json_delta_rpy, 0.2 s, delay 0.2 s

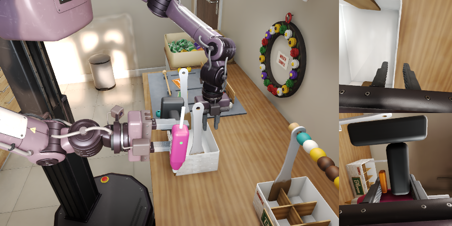R 485 -248 291, 91 38 -15, 14 4 99, 50. L 536 35 102, 0 0 -100, 94 34 0, 30. Base. Camera 569 -671 656, -20 79 -57, 98 22 -5

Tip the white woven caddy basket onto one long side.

{"right": {"grip": 0.43}, "left": {"position": {"x": 0.2, "y": 0.1, "z": -3.0}}}
